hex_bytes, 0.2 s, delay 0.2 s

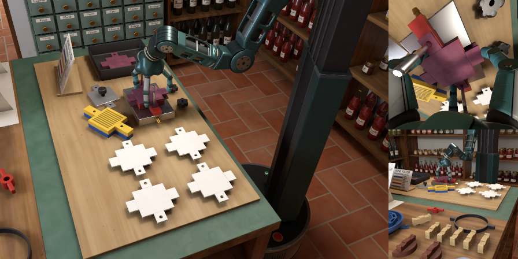R -108 783 1094, 0 100 0, 81 0 -58, 109, tips 0 -63 154, 58 33 153, -52 30 153. Base. Camera 856, 4 65 76, 100 -6 0

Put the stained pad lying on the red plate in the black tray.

80280264E8008008005BF800800800800800800800800800800800800
